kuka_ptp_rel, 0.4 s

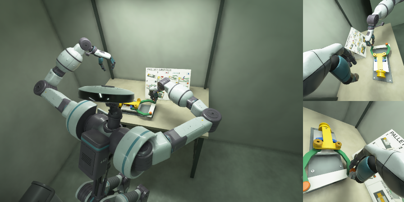R joints 109 26 -84 102 79 -56 7, 678 148 99, 0 1 -100, 34 94 1, 10, tips 21 40 153, 34 70 155, 8 71 154. L joints 142 92 -81 111 110 -84 -12, 531 499 383, 0 0 -100, -81 59 0, 36, tips 22 -29 153, 34 -86 155, 9 -87 155. Torso joints 423. Base. Camera -208 -526 1075, 58 46 -67, 58 -81 -6

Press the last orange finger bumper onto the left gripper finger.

R: PTP_REL {A1 -0.40, A2 -0.10, A3 -0.16, A4 -0.27, A5 -0.32, A6 0.28, A7 -0.18}
R: GRIP(0.6)
R: SET_index({index_x -0.3, index_y -1.3, index_z -0.7})
